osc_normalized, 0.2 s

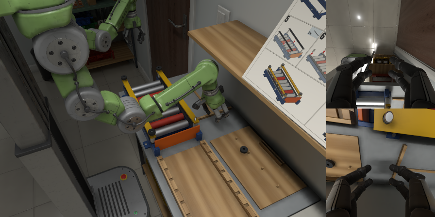R 578 -161 81, 29 3 -96, -14 99 -1, 40, tips 19 -28 147, 18 28 147, -18 28 146, -18 -28 147. L 433 493 151, 0 0 -100, 100 0 0, 39, tips 18 28 146, 18 -28 147, -18 -28 147, -18 27 147. Base. Camera 118 -758 799, 25 69 -68, 92 -39 -5

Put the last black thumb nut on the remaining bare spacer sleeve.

[0.067, -0.277, -0.045, 0.007, 0.030, -0.135, 0.36, 0.000, 0.000, 0.000, 0.000, 0.000, 0.000, 0.000, 0.000, 0.000, 0.000, 0.000, 0.000, 0.000, 0.000, 0.000, 0.000, 0.000, 0.000, 0.37, 0.000, 0.000, 0.000, 0.000, 0.000, 0.000, 0.000, 0.000, 0.000, 0.000, 0.000, 0.000, 0.000, 0.000, 0.000]
